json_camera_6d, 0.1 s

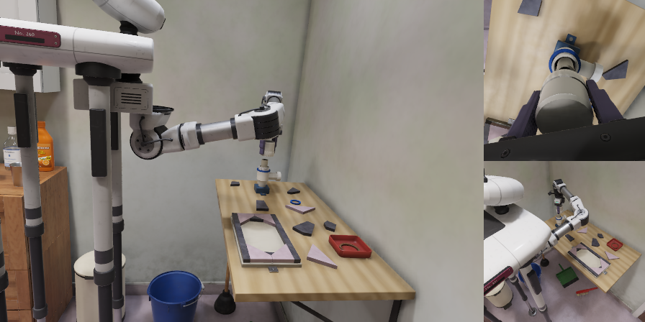R 111 -43 1345, -9 97 24, 74 -9 66, 58. Base. Camera 463, 9 -97 -24
{"arm": {"position": [0.111, -0.043, 1.345], "rotation": [-0.665, -0.237, 0.709, 0.741, -0.091, 0.665], "gripper": 0.058}, "base": [0.000, 0.000, 0.000]}

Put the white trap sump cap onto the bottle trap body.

{"arm": {"position": [0.107, -0.036, 1.358], "rotation": [-0.761, -0.222, 0.609, 0.642, -0.123, 0.757], "gripper": 0.048}, "base": [0.000, 0.000, 0.000]}
